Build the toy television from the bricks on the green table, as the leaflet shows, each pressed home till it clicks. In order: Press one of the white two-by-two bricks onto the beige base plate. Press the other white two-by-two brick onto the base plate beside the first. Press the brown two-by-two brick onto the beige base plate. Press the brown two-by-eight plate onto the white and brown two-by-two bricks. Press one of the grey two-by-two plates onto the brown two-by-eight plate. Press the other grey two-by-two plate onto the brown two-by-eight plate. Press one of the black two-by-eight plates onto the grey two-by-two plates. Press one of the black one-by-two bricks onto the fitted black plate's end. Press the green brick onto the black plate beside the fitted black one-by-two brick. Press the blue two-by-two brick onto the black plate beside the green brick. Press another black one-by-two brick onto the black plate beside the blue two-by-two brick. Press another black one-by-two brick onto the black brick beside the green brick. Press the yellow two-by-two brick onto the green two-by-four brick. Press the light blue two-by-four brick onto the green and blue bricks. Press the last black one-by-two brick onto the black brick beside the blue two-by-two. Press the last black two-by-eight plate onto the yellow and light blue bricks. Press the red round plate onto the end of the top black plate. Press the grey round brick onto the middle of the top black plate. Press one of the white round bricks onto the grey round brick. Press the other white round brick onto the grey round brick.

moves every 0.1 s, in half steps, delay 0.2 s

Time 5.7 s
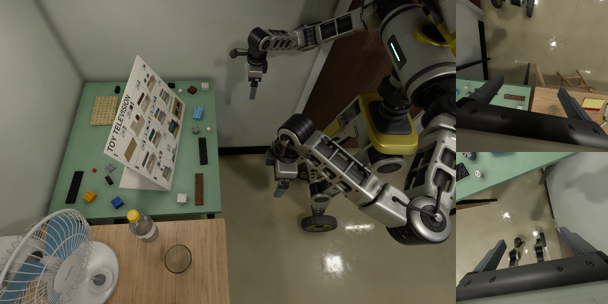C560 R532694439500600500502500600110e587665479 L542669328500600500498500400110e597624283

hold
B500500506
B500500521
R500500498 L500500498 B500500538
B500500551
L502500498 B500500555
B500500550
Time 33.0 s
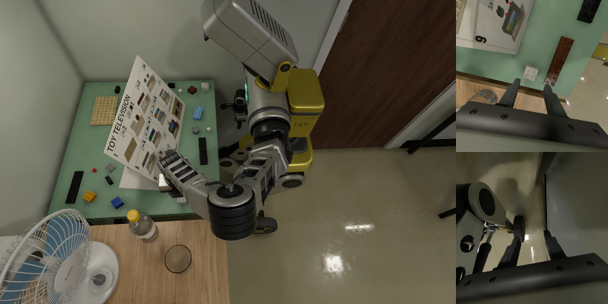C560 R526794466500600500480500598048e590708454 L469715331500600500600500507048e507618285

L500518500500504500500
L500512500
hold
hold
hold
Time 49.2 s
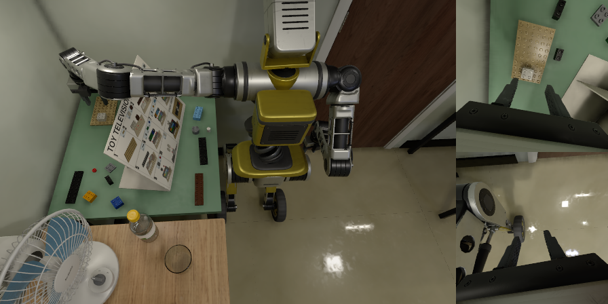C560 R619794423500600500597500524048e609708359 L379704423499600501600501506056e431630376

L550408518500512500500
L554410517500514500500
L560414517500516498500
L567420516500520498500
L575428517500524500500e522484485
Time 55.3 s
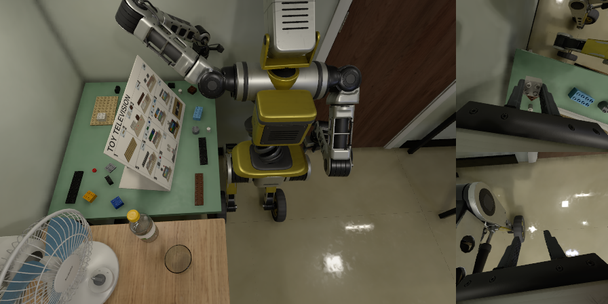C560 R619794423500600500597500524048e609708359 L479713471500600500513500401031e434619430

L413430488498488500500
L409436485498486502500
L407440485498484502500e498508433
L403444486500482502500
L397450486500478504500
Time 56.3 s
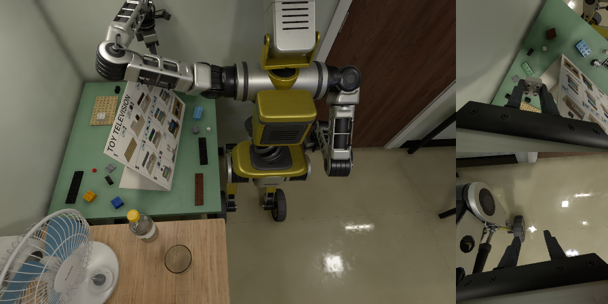C560 R619794423500600500597500524048e609708359 L431680463501600500541500409031e428625391

L398512460500446502500
L405528452500442504500
L412542447500440504500
L420552444500440502500
L427558441500442500500e505494493
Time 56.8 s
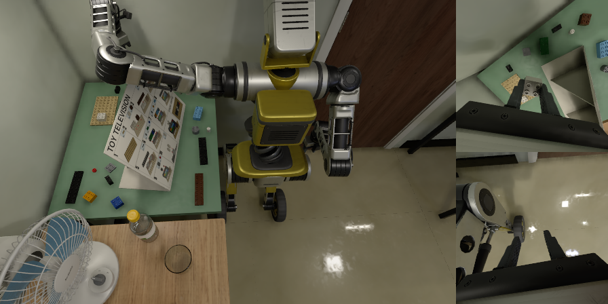C560 R619794423500600500597500524048e609708359 L403680454501600500577500436031e429624386

L429562441500446500500e502496498
L432566442500448502500
L438572446500452500500
L449576456500462500500
L462578467500472502500
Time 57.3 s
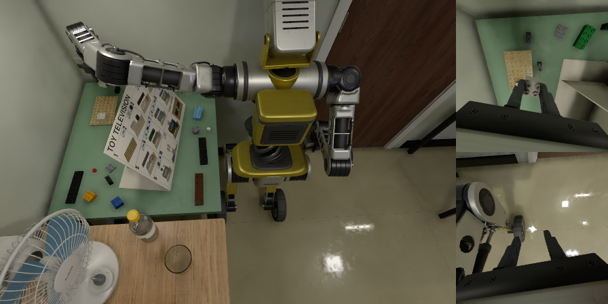C560 R619794423500600500597500524048e609708359 L383697438500600501599500484031e429625385

L476572479500482502500
L489562491
L498544498
L500528500500500500500
L502514500
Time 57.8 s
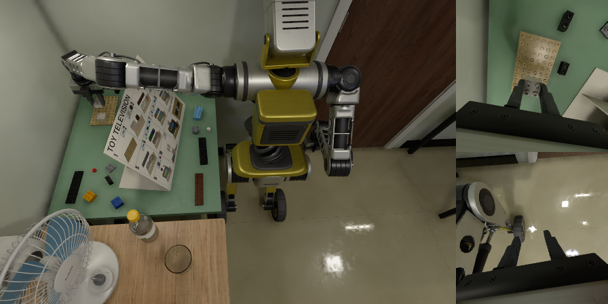C560 R619794423500600500597500524048e609708359 L374716430500600501600500508031e425633387

hold
hold
hold
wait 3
L498512500
L498524502
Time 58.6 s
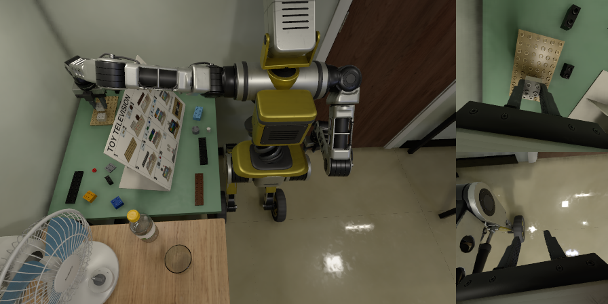C560 R619794423500600500597500524048e609708359 L374720430500600501600500508031e425634388

L500526502
L500520498
L500512498
L500508500
L502508500
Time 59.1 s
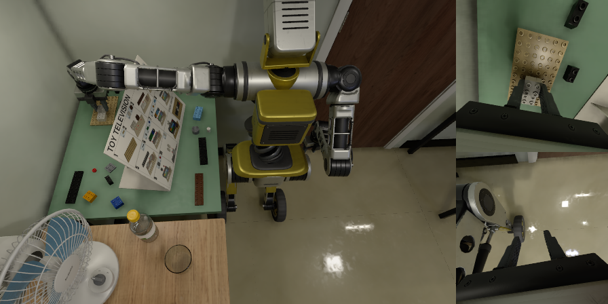C560 R619794423500600500597500524048e609708359 L374725429500600501600500508031e424636389

L500510500
L500512500
L500516500
L500520500
L500522500498500498500
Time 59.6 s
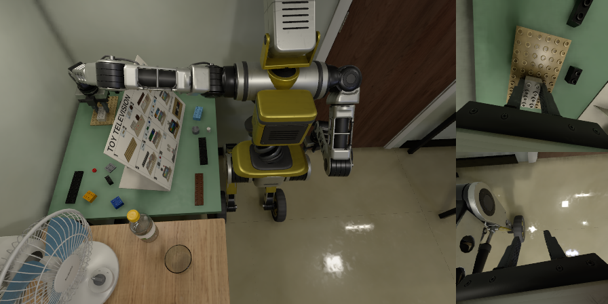C560 R619794423500600500597500524048e609708359 L374727429500600501600500508031e423637390

hold
hold
L500510500500500500500
L500502500
L500500500
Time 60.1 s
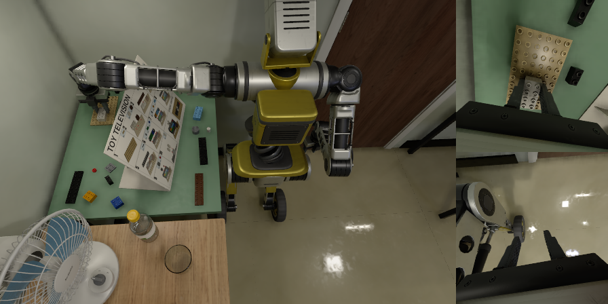C560 R619794423500600500597500524048e609708359 L374728429500600501600500508031e423638391

hold
hold
L500500500500500500518
hold
hold
hold
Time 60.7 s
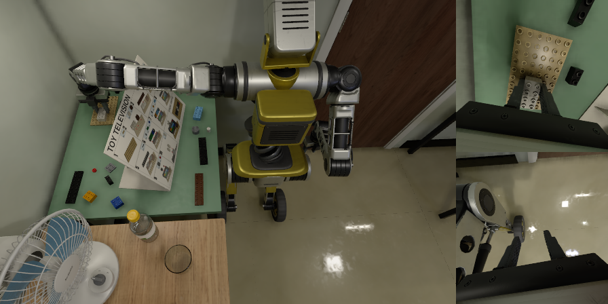C560 R619794423500600500597500524048e609708359 L374728429500600501600500508035e423637390

L500490500
L500474500
L502456500
L506438501500498500500
L512424503500492500500
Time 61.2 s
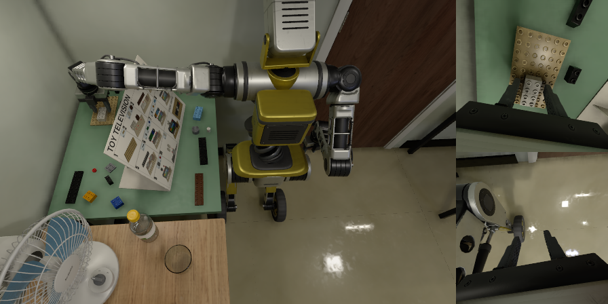C560 R619794423500600500597500524048e609708359 L374725429500600501600500508049e424636390

L521414507500484500500
L527416509500480500500e525460479
L531426508500480500500
L527442507500482498500
L522456505500486498500
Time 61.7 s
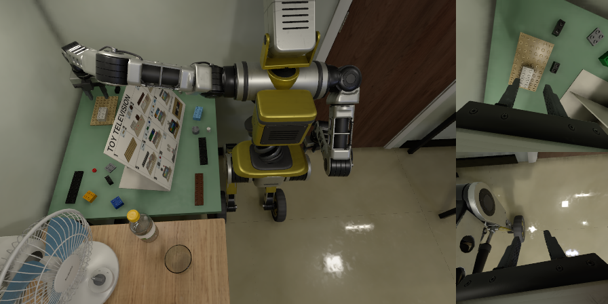C560 R619794423500600500597500524048e609708359 L378705431499600501598501518049e429626385

L514474504500492500500
L506488501500496500500
L500498500
hold
hold
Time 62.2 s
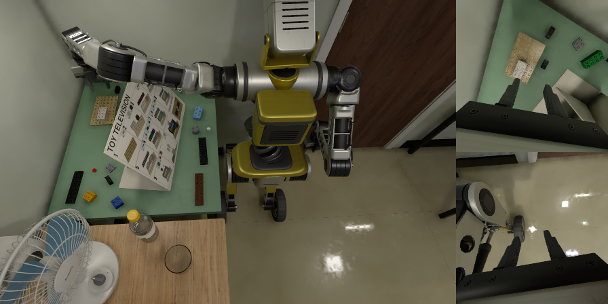C560 R619794423500600500597500524048e609708359 L383694432500600501596500529049e433620383

L508486501500496500500
L516470502500488500500
L524452501500482500500
L532440502500478500500
L542426499500474498500
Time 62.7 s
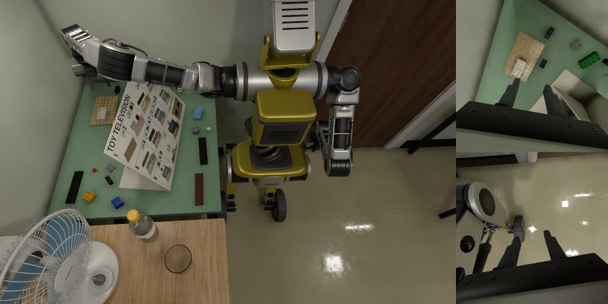C560 R619794423500600500597500524048e609708359 L385691432500600501594500533049e434618382

L553418498500470498500e537466478
L563418499500468500500e533484464
L571424498500468500500e523502456
L581436500498472500500e515514456
L591448501498478498500e509522459
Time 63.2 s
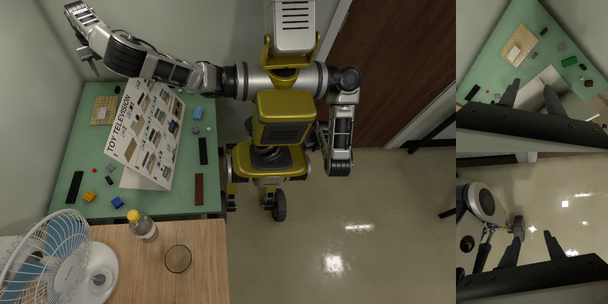C560 R619794423500600500597500524048e609708359 L398671432500600501583500556049e444610377

L596464505500482498500e500528464
L602478508500484500500e491536473
L603498514500488500500e486534484
L600516520500492498500e478530499
L593538527500494498500e476518511
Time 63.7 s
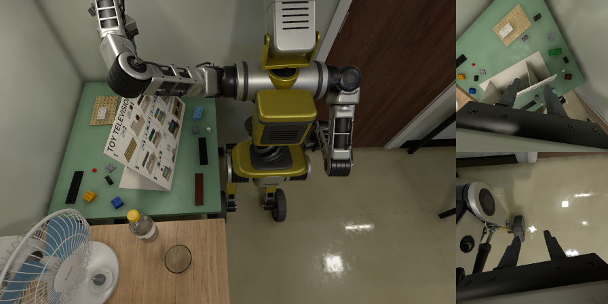C560 R619794423500600500597500524048e609708359 L423658433499600500569500572049e446616366

L585556534500496498500
L574568539
L565576544500498498500
L559582547500496498500
L552582551500496498500
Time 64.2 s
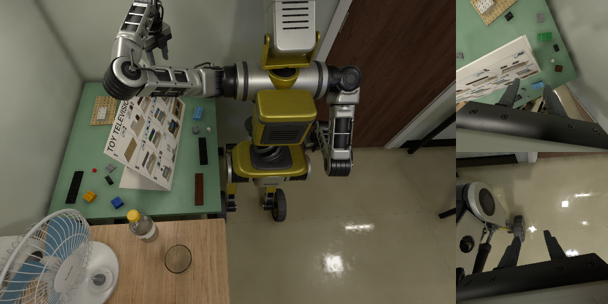C560 R619794423500600500597500524048e609708359 L446669441499600500565501576049e441619369

L548582554502496498500
L544582556502494498500
L540582553500492498500
L536580551500492498500e460554598
L529580546502494498500e467562587
